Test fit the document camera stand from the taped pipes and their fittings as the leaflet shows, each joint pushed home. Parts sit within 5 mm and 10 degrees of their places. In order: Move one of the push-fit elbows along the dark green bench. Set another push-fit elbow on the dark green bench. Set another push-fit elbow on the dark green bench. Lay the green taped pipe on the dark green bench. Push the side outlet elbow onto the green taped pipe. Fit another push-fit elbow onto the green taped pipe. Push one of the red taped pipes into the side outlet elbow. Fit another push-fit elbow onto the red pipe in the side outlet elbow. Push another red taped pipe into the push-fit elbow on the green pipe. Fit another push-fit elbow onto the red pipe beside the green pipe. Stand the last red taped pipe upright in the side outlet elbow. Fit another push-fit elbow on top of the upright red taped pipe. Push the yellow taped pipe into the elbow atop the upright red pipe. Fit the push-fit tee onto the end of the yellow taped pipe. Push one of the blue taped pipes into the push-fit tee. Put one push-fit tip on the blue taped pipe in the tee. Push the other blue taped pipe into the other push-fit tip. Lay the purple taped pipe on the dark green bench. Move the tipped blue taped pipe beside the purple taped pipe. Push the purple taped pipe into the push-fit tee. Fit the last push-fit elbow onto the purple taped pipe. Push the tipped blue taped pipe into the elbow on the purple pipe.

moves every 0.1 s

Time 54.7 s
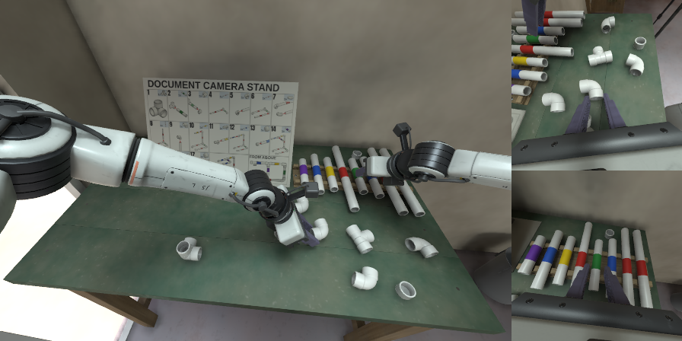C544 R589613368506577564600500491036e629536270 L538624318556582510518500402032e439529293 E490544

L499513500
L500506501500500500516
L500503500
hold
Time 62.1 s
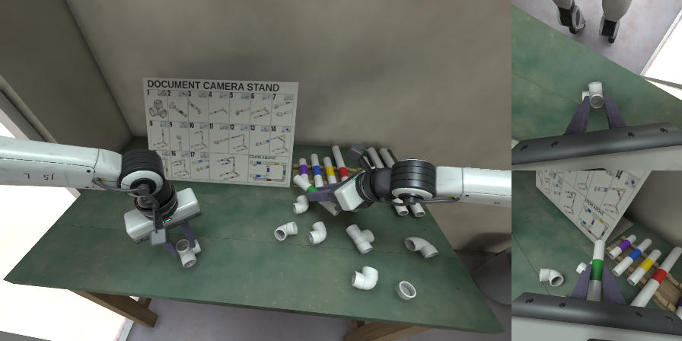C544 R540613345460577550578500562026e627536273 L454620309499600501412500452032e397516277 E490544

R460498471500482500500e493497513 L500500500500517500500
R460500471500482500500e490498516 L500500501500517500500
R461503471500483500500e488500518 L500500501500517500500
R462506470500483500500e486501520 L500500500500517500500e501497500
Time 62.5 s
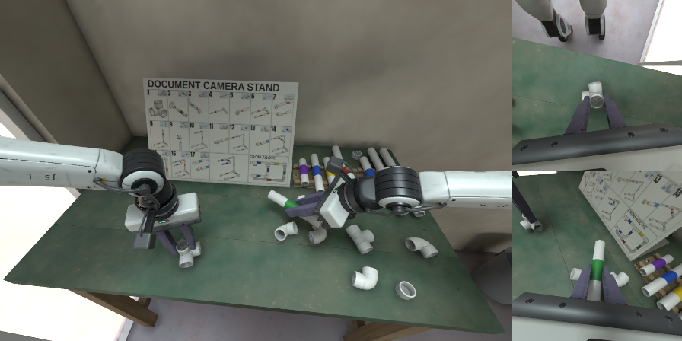C544 R522613332448577538559500581026e623536280 L454620309499600501403500477032e397517277 E490544

R461508471500482500500 L500500500501517500500
R461511471500482500500 L500500500501518500500
R462513471499482500500 L500500500500517500500
R462514470499482500500e473504526 L500501500500511500500
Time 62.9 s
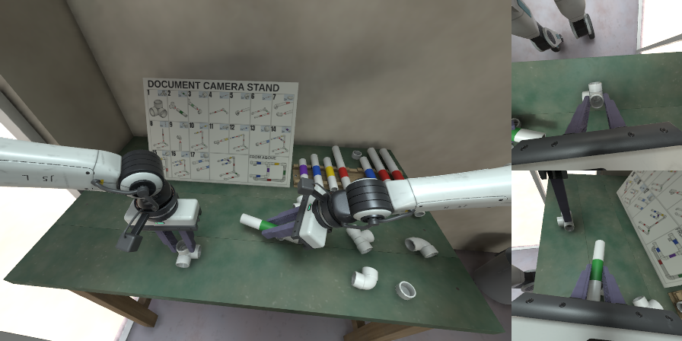C544 R505618319440577522534500594026e614538291 L454620309500600502400500504032e396516277 E490544

R463514471500483501500e471504525 L500503500500505500500
R465514474500485501500 L500503500500502500500
R468514479500488500500
R475513488500492500500
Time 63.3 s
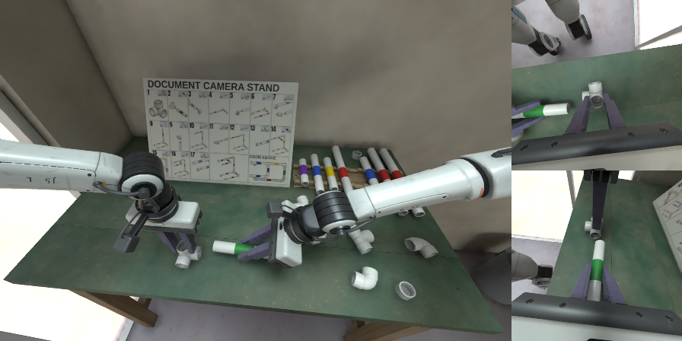C544 R491623308436577509514500599026e600541301 L454621309500600502400500509032e396517277 E490544

R483511496
R491506500
hold
hold
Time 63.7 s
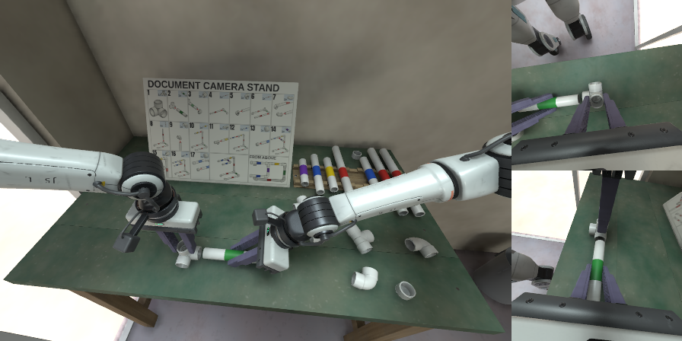C544 R484627307436577506509500600026e596544303 L454621309500600502400500509032e396517277 E490544

hold
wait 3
R497500500
R495501500
R493502500
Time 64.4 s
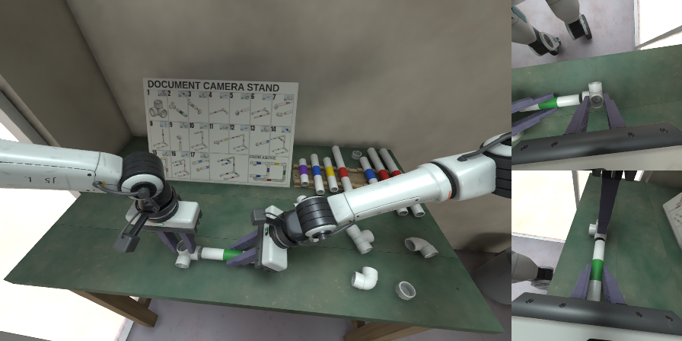C544 R483627307436577506509500600026e595545304 L454621309500600502400500508032e396517277 E490544

R491501500
R491500500
R492500500e491500504
R494500500
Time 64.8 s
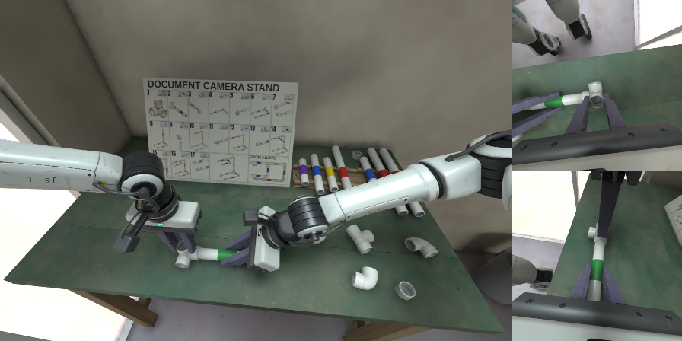C544 R479628307436577506509500600026e591546305 L454621309500600502400499509032e396517277 E490544

R495499501
hold
L503500500500500499500
R498499500
L503500499
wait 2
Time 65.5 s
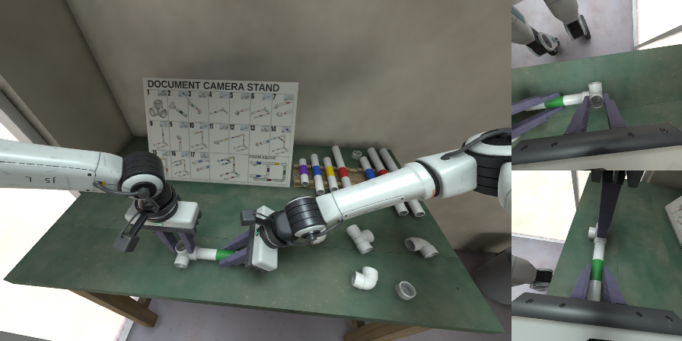C544 R479628307436577506509500600026e590545306 L453621309499600502400499509032e397517277 E490544

hold
R498499500500500500514
hold
hold
hold
